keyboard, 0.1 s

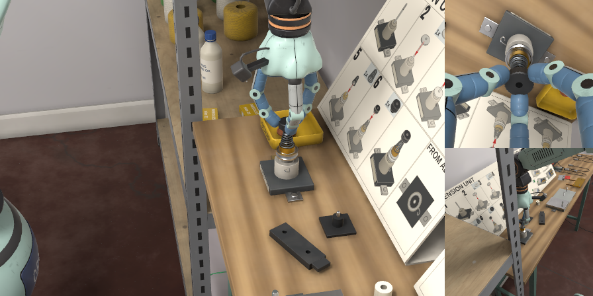R 83 593 948, 1 100 0, -15 0 99, 21, tips 0 -18 146, 17 8 146, -16 10 146. Camera 703, -2 56 83, 100 3 0

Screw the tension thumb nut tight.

> e12 x15
